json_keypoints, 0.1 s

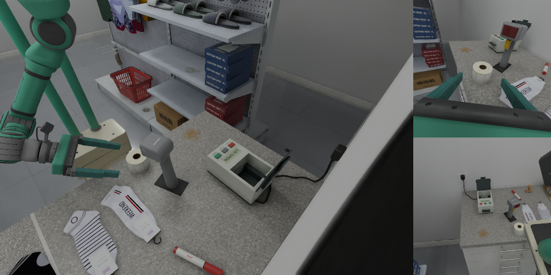R 461 -80 59, 45 77 -45, 86 -50 0, 115. Camera 998 -191 600, -51 52 -69, 71 70 1
{"arm": {"points": [407.3, -172.8, 113.2, 402.7, -46.4, 58.9, 519.3, -114.2, 58.6]}}

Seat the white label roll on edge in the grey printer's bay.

{"arm": {"points": [407.8, -172.0, 113.2, 404.3, -46.4, 58.8, 518.4, -112.5, 58.6]}}
